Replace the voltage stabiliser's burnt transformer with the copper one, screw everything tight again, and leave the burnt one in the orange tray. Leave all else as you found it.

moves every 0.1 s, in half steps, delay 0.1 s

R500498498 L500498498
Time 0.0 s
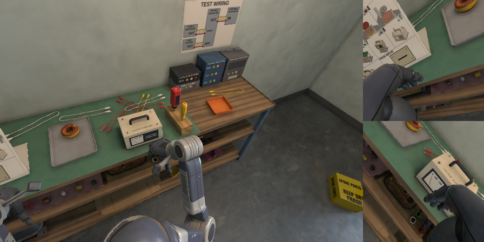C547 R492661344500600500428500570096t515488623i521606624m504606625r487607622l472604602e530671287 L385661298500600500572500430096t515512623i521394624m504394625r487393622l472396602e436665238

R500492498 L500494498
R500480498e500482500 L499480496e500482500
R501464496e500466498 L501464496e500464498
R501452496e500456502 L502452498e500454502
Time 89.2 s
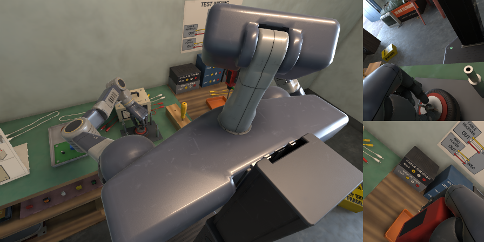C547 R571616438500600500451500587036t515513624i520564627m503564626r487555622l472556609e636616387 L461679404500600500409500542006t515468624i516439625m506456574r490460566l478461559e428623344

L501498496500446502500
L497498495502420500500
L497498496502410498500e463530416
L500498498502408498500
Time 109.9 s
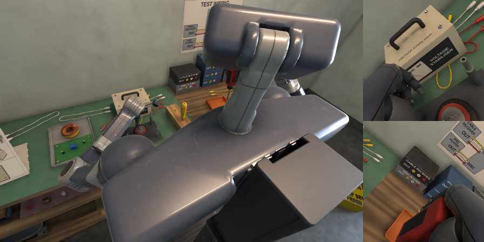C547 R571616437500600500451500587036t515513624i520564627m504564626r487557622l472556609e636616387 L456673408500600500544500410030t515484625i515421625m506456574r490460566l478461559e427645320

L517526503e509508504
L508526500
L506514501
L507502505
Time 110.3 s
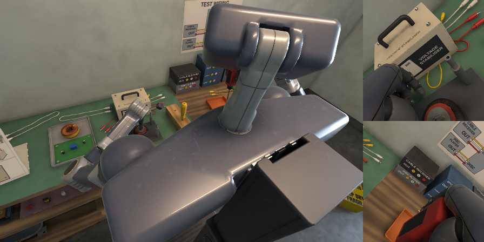C547 R571616438500600500451500587036t515513624i520564627m504564626r487557622l472556609e636616387 L460678409500600500544500410030t515484625i515421625m506456574r490460566l478461559e428647321

L506498507
L504498509
L502498510
L498498511
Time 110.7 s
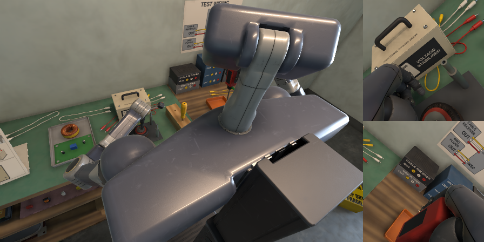C547 R571616437500600500451500587036t515513624i520564627m504564626r487557622l472556609e636616387 L461678411500600500543500410033t514487625i515421625m506456574r490460566l478461559e429646323

L496498511
L494498511t502495499
L492498510t502492499
L490498510t502490499
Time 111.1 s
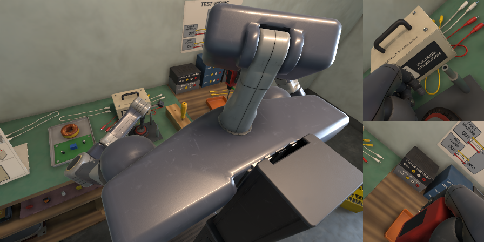C547 R571616437500600500451500587036t515513624i520564627m504564626r487557622l472556609e636616387 L460678413501600499543499410038t514492624i515421625m506456574r490460566l478461559e429646325

L487498509t502488499
L485496507t501486499
L483498506t499486499
L482498502t498488499
